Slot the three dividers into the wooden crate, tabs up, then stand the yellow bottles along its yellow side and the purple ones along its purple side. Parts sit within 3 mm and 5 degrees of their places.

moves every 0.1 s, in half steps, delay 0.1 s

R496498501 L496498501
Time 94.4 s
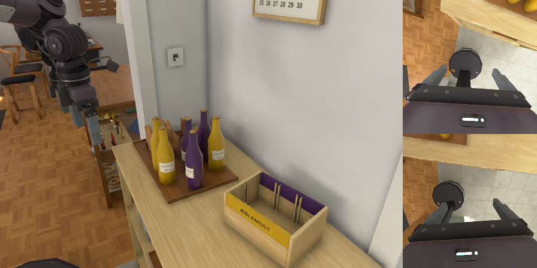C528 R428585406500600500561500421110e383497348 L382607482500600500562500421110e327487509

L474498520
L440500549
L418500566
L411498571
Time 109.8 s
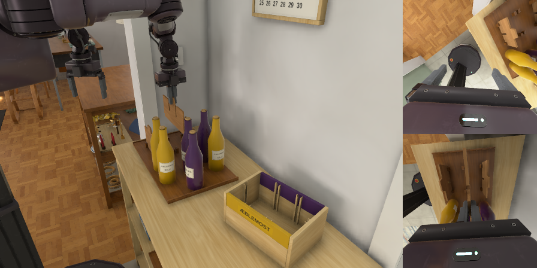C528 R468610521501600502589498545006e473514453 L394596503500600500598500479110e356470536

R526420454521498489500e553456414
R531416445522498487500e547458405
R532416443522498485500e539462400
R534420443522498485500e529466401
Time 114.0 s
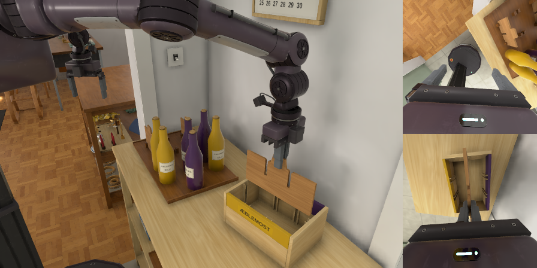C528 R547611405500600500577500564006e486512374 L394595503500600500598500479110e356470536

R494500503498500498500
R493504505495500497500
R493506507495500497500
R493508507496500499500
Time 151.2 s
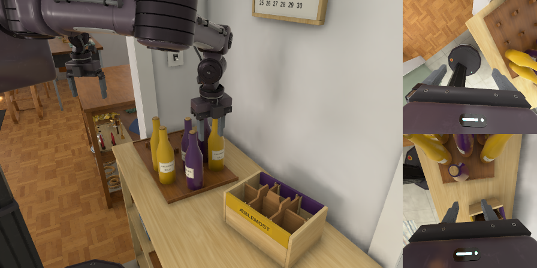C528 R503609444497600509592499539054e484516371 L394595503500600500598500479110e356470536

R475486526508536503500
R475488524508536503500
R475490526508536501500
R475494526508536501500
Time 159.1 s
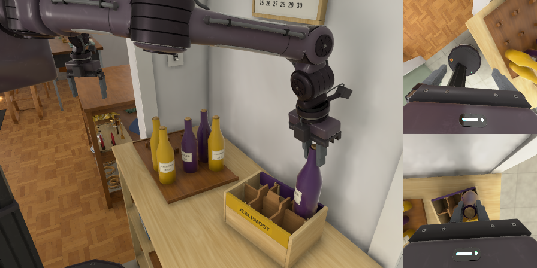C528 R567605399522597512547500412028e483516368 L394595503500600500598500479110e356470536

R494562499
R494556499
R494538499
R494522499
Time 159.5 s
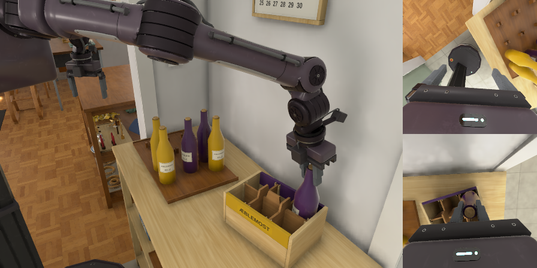C528 R567619399521597512547500412028e484521372 L394595503500600500598500479110e356470536

R495506497
R494496499
hold
hold
hold
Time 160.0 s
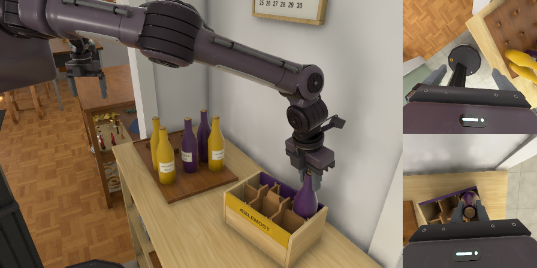C528 R567622399521597511547500412028e485522374 L394595503500600500598500479110e356470536

hold
hold
R494492501
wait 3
R496496499
R496502501500500500525
R494502501
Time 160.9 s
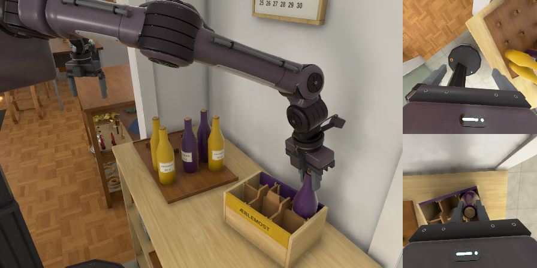C528 R567622399521597512547500412028e485522374 L394595503500600500598500479110e356470536

hold
hold
R496500501500500500500
R496498499
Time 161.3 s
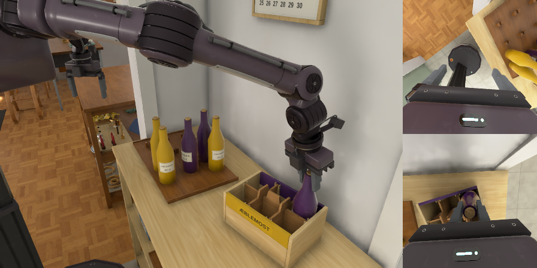C528 R566622399522597511547500412038e485523374 L394595503500600500598500479110e356470536

hold
R496496499
R496494501
R496480501
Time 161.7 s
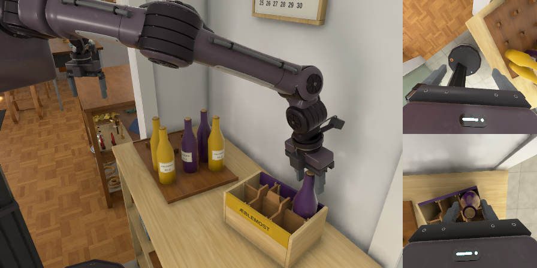C528 R567623399522597511547500412053e485523374 L394595503500600500598500479110e356470536

R496462501
R494440499
R490426501500498500500
R478434513500496500500
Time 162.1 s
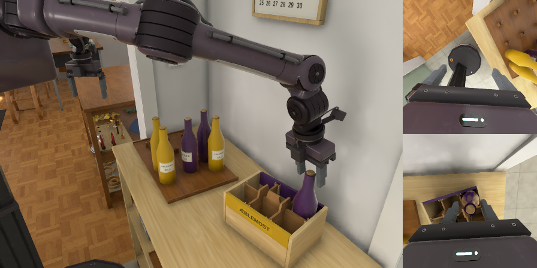C528 R566615399522597511547500412053e484520371 L394595503500600500598500479110e356470536

R461456524500492500500
R439478541500486500500
R419492554500480500500
R410496561500476500500
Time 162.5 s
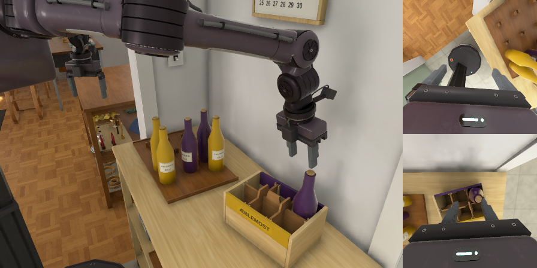C528 R559605405521597513553499415053e480516364 L394595503500600500598500479110e356470536

R406498562500474500500
R404498562500472500500
R404498562502472502500
R406498562502470502500
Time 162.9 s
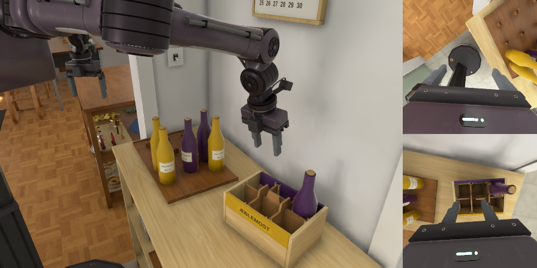C528 R539605418519597516568499427053e475514357 L394595503500600500598500479110e356470536

R406500564500470500500
R404498564500470500500
R404498562500468500500
R406498562502468500500
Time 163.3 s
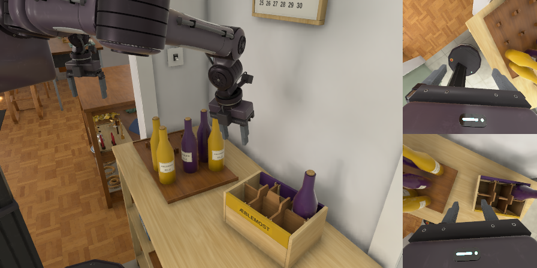C528 R518605432515597520583499444053e475514356 L394595503500600500598500479110e356470536

R404498562502470502500
R404498562500470502500
R406498562500470500500e528506541 Le502500500
R406498562500470500500
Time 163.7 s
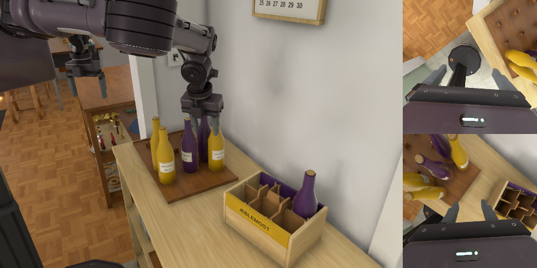C528 R498605446509597524594500465053e478516360 L394595503500600500598500479110e356470536

R408496563502472500500
R403502560500474502500
R409498557500478500500
R424498547500482500500
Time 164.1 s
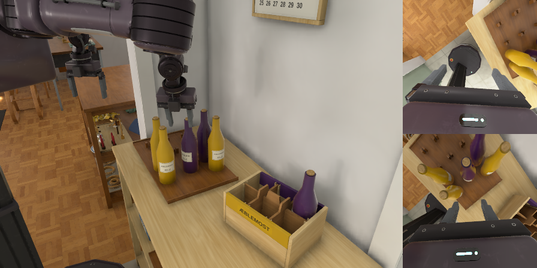C528 R478605460504597525599500486053e484518371 L394595503500600500598500479110e356470536

R440498537500486500500e520504556
R461498524500492500500
R476498513502496500500
R486500504
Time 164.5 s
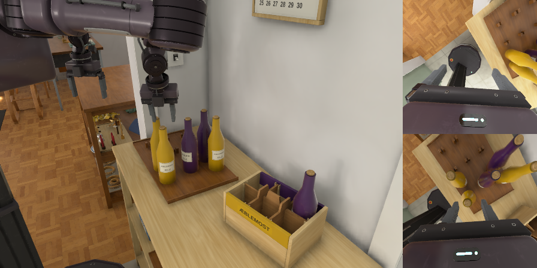C528 R465605468501597525600500497053e488519383 L394595503500600500598500479110e356470536

R494498501
hold
hold
hold
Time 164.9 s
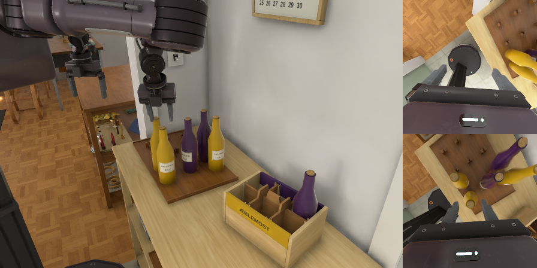C528 R464605469501597526600500497053e489519384 L394595503500600500598500479110e356470536

hold
hold
R498500498
hold
R498500498
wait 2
R498516500
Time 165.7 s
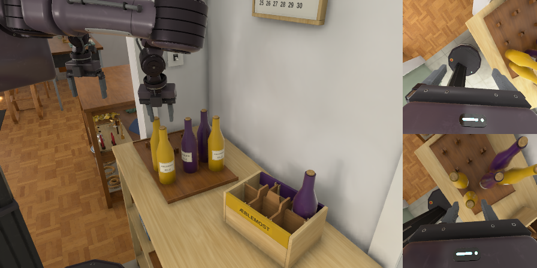C528 R464605469501597526600500497053e489519384 L394595503500600500598500479110e356470536

R500536500
R500556500
R498566500
R498556498
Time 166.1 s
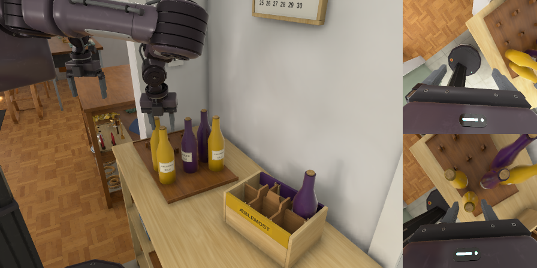C528 R464615469501597526600500497053e488522385 L394595503500600500598500479110e356470536

R498536498
R496518499500500500500
hold
hold
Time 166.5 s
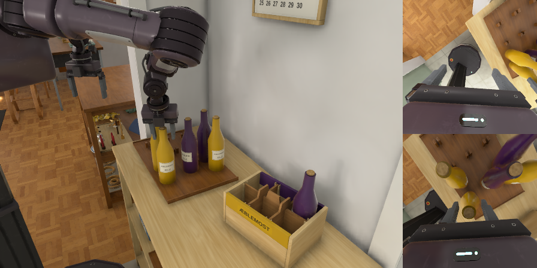C528 R464622469501597526600500497053e488526386 L394595503500600500598500479110e356470536

R498498500500500500460
R498498500500500500460
R498498500500500500460
hold
R498498498
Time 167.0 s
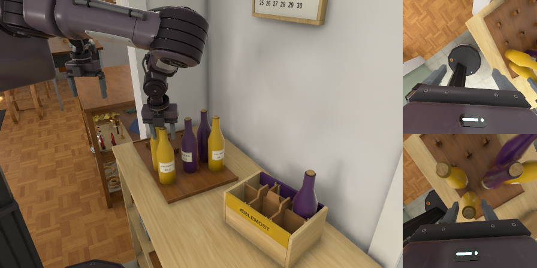C528 R464622469500597526600500497053e488526386 L394595503500600500598500479110e356470536

R498498498500500500460
hold
hold
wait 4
R498484500
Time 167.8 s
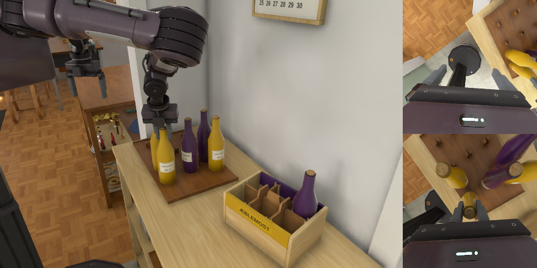C528 R464622469500597526600500497028e488526386 L394595503500600500598500479110e356470536

R500466498
R503446495500502500500
R512432486502504500500e497470476
R530436470502510498500e490466457
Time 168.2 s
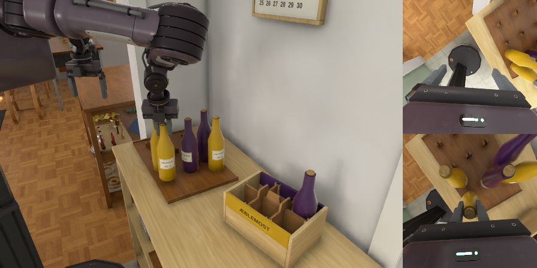C528 R465616468500597525600501497028e488524384 L394595503500600500598500479110e356470536

R550448451500516498500
R564456439500520500500
R570460434500524500500
R571460433500526498500
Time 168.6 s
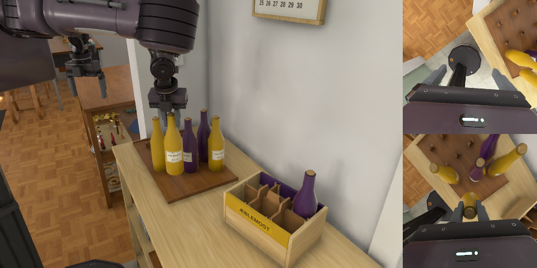C528 R475605459503597525599501486028e484517370 L394595503500600500598500479110e356470536

R570460436502528498500
R570458436500528498500
R570458434500528498500
R571458433500530498500
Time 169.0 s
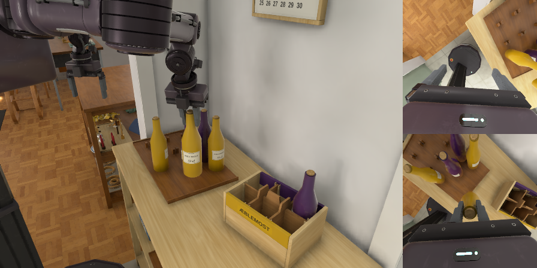C528 R492597444508597524594501466028e475514356 L394595503500600500598500479110e356470536

R571460433500532498500
R571466433500532498500
R573474429500532500500
R575484429500532500500e486502486
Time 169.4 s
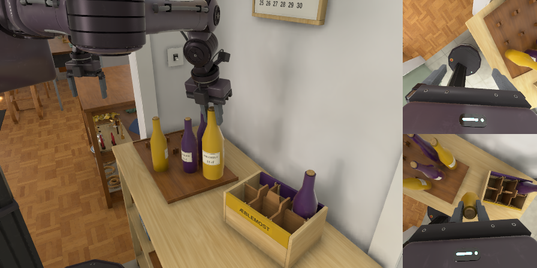C528 R508590429514597521583500445028e467512348 L394595503500600500598500479110e356470536

R573490429500532498500e493504491
R573494429500532498500e497504496
R575494427500530498500e502502502
R573494427500530498500
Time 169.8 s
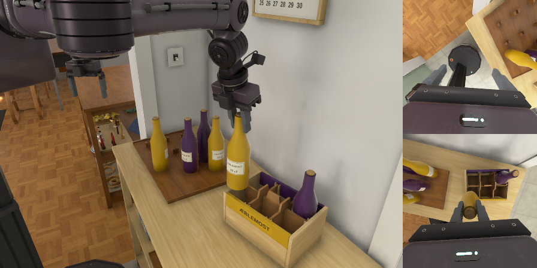C528 R525588413519597518567500426028e464512346 L394595503500600500598500479110e356470536

R573494429500528498500
R571494432500526500500
R566494434500524500500
R553492448500518498500
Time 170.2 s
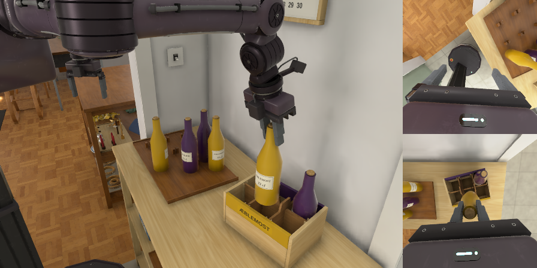C528 R542589397522597513550500413028e466512347 L394595503500600500598500479110e356470536

R539492460500514498500
R523492475
R512492484500504500500
R503494494
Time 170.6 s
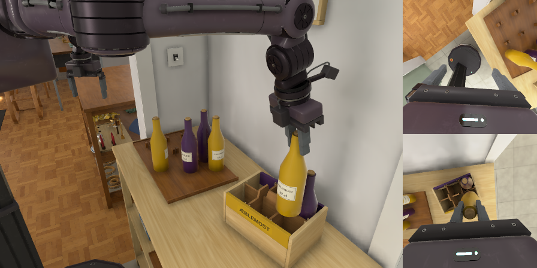C528 R552588388523597511540500409028e469512350 L394595503500600500598500479110e356470536

R498494498500502498500
hold
hold
hold
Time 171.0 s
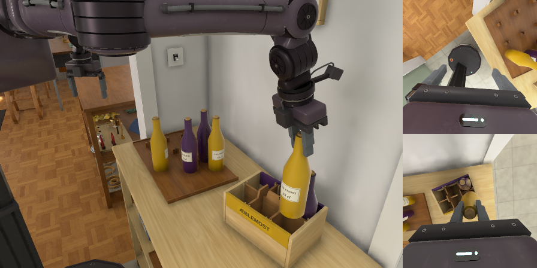C528 R553588387524597510539500408028e469512350 L394595503500600500598500479110e356470536

hold
hold
R494492501
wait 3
R494504503
R492518503498500502500
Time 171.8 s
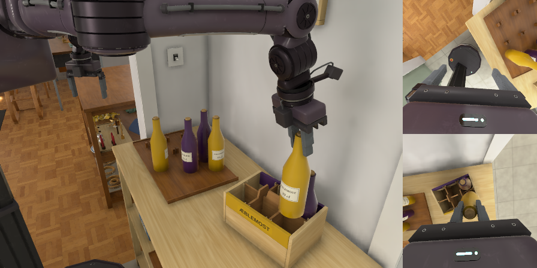C528 R553588387524597510539500408028e469512350 L394595503500600500598500479110e356470536

R492528501
R494532501
R494530499
R494526499
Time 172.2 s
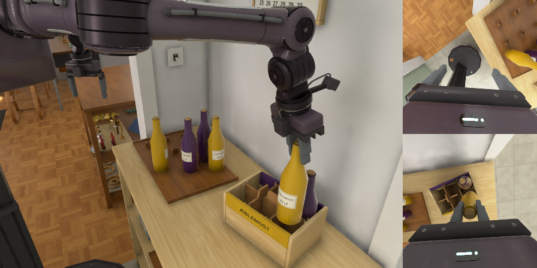C528 R553595388523597510539500408028e470512351 L394595503500600500598500479110e356470536

R494530499
R496540499
R496554499
R496560501
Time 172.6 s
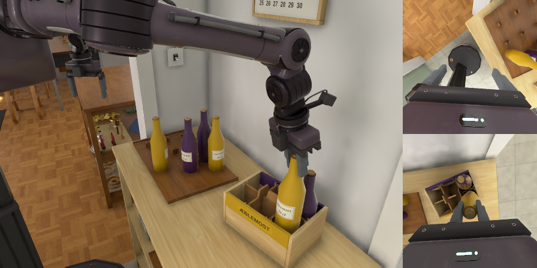C528 R553604388523597510539500408028e471513352 L394595503500600500598500479110e356470536

R496560501
R496554499
R494538499
R494520499
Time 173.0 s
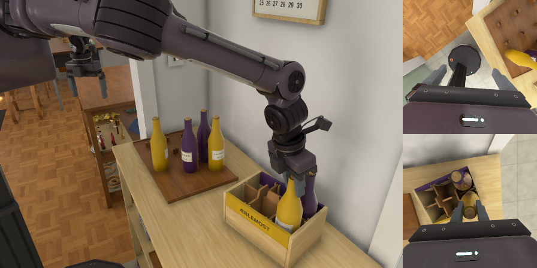C528 R553618388523597510539500408028e475515356 L394595503500600500598500479110e356470536

R494506499
hold
hold
hold
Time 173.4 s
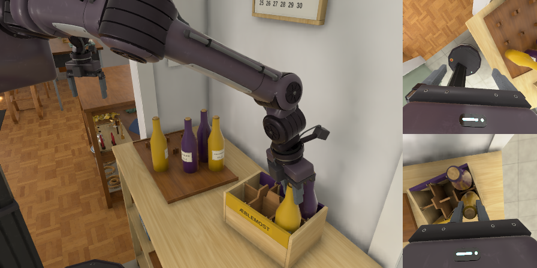C528 R552622387523597509539500408028e476516357 L394595503500600500598500479110e356470536

hold
R498498500
R500504500500500498525
R498502500
R496500499500500500500
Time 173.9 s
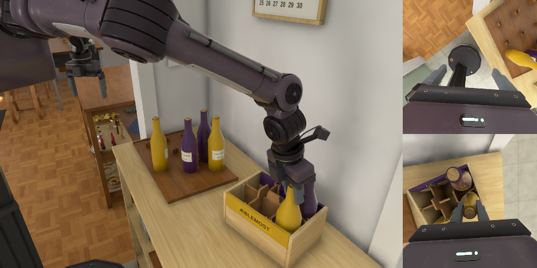C528 R553623388523597510539500408028e476516358 L394595503500600500598500479110e356470536

hold
hold
hold
R494494501
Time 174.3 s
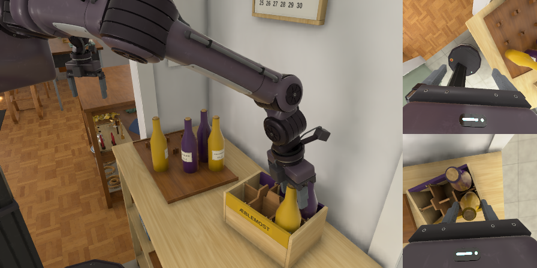C528 R553623387523597510539500408053e476516358 L394595503500600500598500479110e356470536

R494480501
R496462501
R498440500
R495428505500498500500
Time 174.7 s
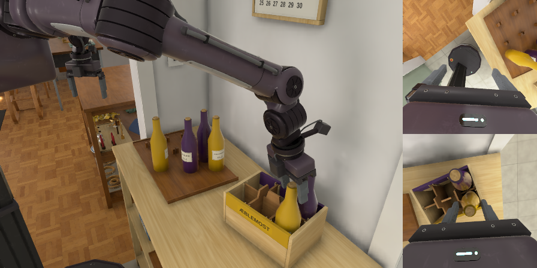C528 R553618388523597510539500408053e475515356 L394595503500600500598500479110e356470536

R486436514500496500500
R476454530500492500500
R461474554500486500500
R447490572500482500500
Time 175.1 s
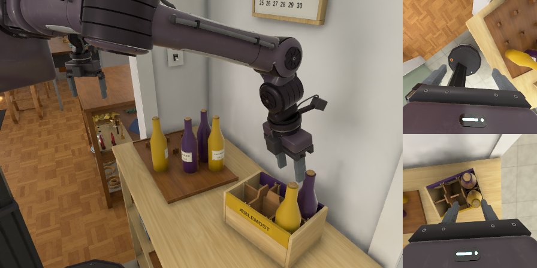C528 R549606392523597511543500410053e471513352 L394595503500600500598500479110e356470536

R439498583500478500500
R436498588500474500500
R436498590500470500500
R436498590500470500500
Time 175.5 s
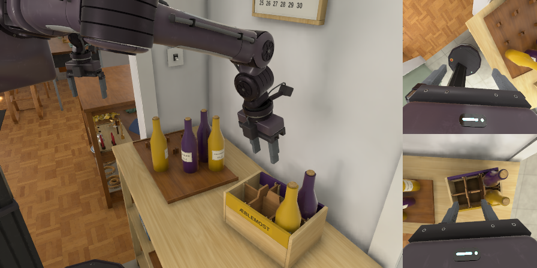C528 R537605411521597515559499419053e471512352 L394595503500600500598500479110e356470536

R434498588500470500500
R434498590500468500500
R436498590502468502500
R434498588502468502500
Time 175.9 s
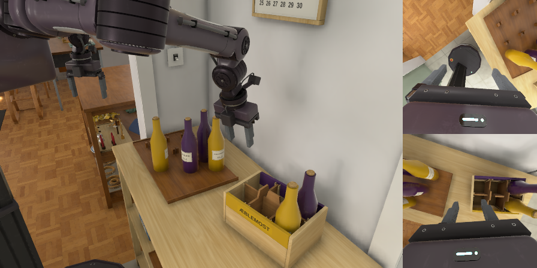C528 R523605431517597519576499435053e475514356 L394595503500600500598500479110e356470536

R434498588500468500500e530506544 Le502500500
R434498588500468500500
R438494589500468498500
R433500586500468500500
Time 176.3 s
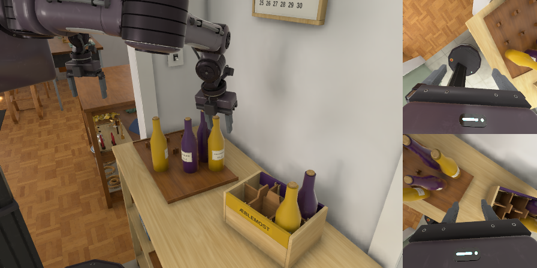C528 R509605450512597523590500456053e481515365 L394595503500600500598500479110e356470536

R434498588502470500500
R434498588500472500500e529508579
R435498586500474500500e526506585
R441498581500478500500e521504580
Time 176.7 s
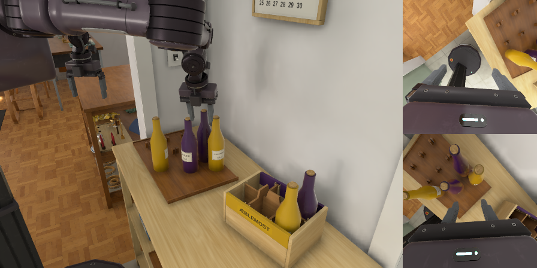C528 R495605470506597525597499477053e487518379 L394595503500600500598500479110e356470536

R449498566500482500500
R461496552502486500500
R472498534502492500500
R482498519500496500500
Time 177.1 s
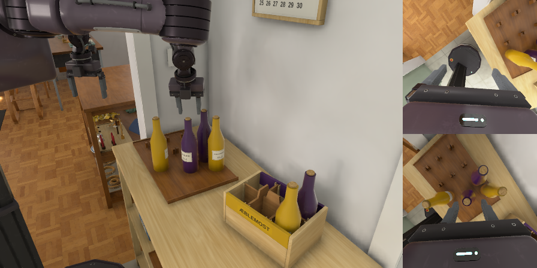C528 R486605484503597526599500490053e491519394 L394595503500600500598500479110e356470536

R491498507500498500500
hold
hold
hold
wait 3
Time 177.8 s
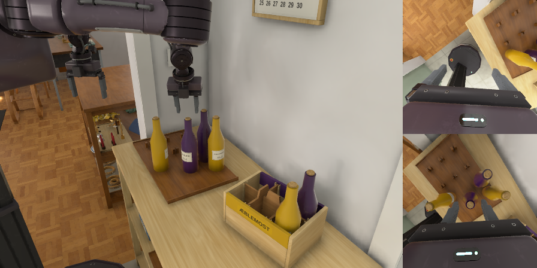C528 R485605485503597526600500491053e491519396 L394595503500600500598500479110e356470536

R498498498
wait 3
R498516498
R500536498
R500556498
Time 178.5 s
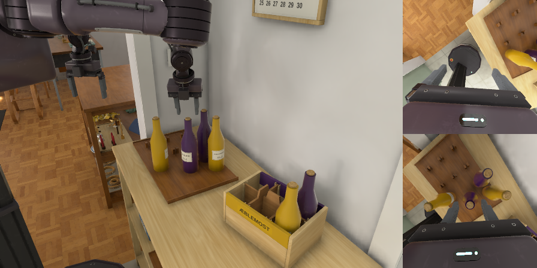C528 R485608485503597526600500491053e491520396 L394595503500600500598500479110e356470536

R498566498
R496556499
R498538500
R498518498
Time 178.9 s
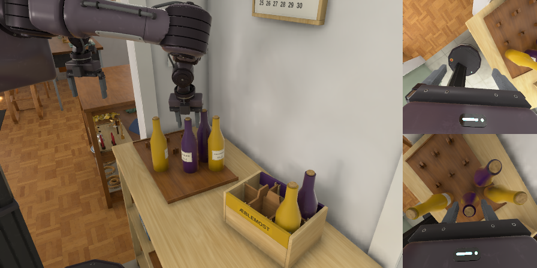C528 R485621485503597525600500491053e490525398 L394595503500600500598500479110e356470536

hold
hold
R498498500500500500460
R498498500500500500460e501496510
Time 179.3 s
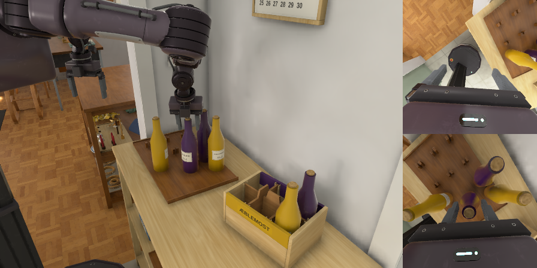C528 R485622485503597526600500491053e490526399 L394595503500600500598500479110e356470536

R498498500500500500460e501496508
Re501498504
hold
R496498499500500500460
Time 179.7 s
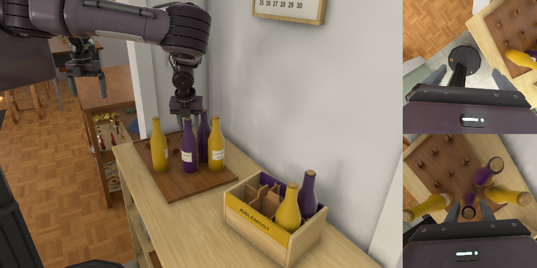C528 R485622485503597526600500491040e490525399 L394595503500600500598500479110e356470536

R496498499500500500468
hold
hold
R498498500
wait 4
R498482498
